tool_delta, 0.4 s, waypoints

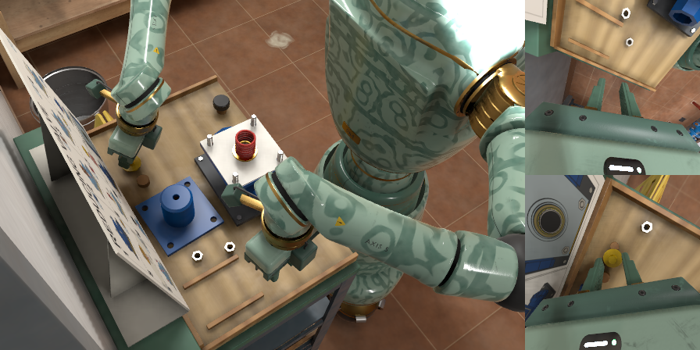R -216 843 573, -26 96 9, 30 -1 95, 33. L 61 752 315, 1 100 -1, 71 0 70, 27. Base. Camera 898, 4 84 53, 100 -4 0

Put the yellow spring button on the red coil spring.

R497499513501500498500 L500500500 B500500500
